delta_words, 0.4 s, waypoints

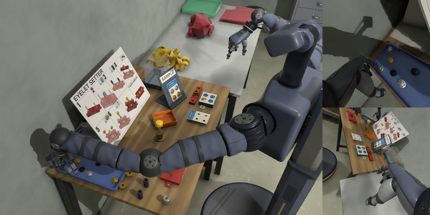R 399 852 1371, 0 100 0, -92 0 -39, 57, tips 15 -3 125, 15 96 125, 6 43 74, -10 40 66, -22 39 59. L -361 951 709, 21 96 -17, 76 -27 -59, 49, tips 15 -3 124, 15 -91 126, 6 -44 74, -10 -40 66, -22 -39 59. Base. Camera 1004, 0 67 75, 100 0 0

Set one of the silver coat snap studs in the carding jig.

R left 1 tipaway 0 open 1t500500500i500500500m500500500l501500499 L right 2 down 20 away 1 open 1t501499500i500500500m500500499r500499499l500500500 B500500501
